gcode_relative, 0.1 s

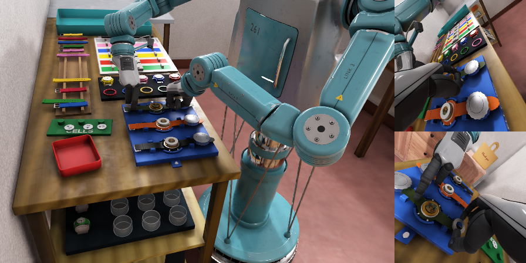R 467 -133 835, 0 0 -100, 25 97 1, 16, tips 17 25 107, 17 67 107, 6 45 63. L 364 -47 827, 1 -4 -100, -19 98 -4, 0, tips 33 -78 94, 29 -110 121, 5 -40 64. Base. Camera 735 593 1297, -47 -67 -57, -86 51 11

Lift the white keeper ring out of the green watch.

T1 G91 G1 X0.8 Y0.4 Z-3.4 A0.0 B0.0 C0.0 S0.5
